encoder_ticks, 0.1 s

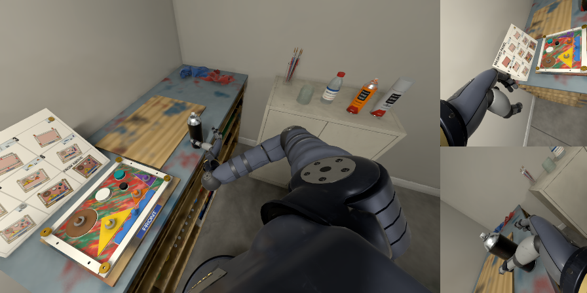R joints 43 49 -90 108 -37 -104 -157, 539 -317 1004, 100 -1 0, -1 -100 0, 96, tips 15 -13 123, 21 102 125, 4 106 125, -13 107 122, -28 104 103. L joints 72 108 -50 110 112 -73 -14, 376 482 1241, 0 0 -100, -94 34 0, 34, tips 15 -22 124, 24 -72 126, 6 -71 125, -10 -40 66, -22 -39 60. Torso joints 790. Base. Head -40 49. Camera 110 -50 1499, 50 -42 -75, -64 -77 0
2534,2611,1020,3275,1628,862,267,96,15,-13,123,21,102,125,4,106,125,-13,107,122,-28,104,103,2864,3276,1480,3296,3328,1216,1891,34,15,-22,124,24,-72,126,6,-71,125,-10,-40,66,-22,-39,60,790,0,0,2048,1592,2605

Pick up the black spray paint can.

2558,2590,1040,3220,1657,910,261,96,15,-13,123,21,105,125,4,105,126,-13,106,122,-28,105,102,2863,3275,1480,3296,3327,1215,1891,34,15,-22,124,24,-72,126,6,-71,125,-10,-40,65,-21,-39,60,790,0,0,2048,1590,2605
